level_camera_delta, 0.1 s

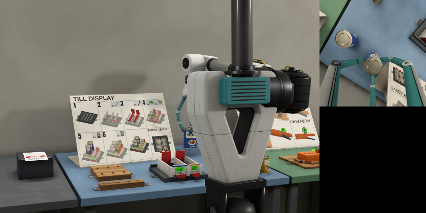R 142 366 1907, 0 100 0, -88 0 -47, 52, tips 0 -32 199, 29 17 199, -28 16 199. Base. Camera 1298, 0 14 99, 100 -2 0

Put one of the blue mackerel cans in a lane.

R499430496500500500485t500521495i473484492m526484492 B500500500
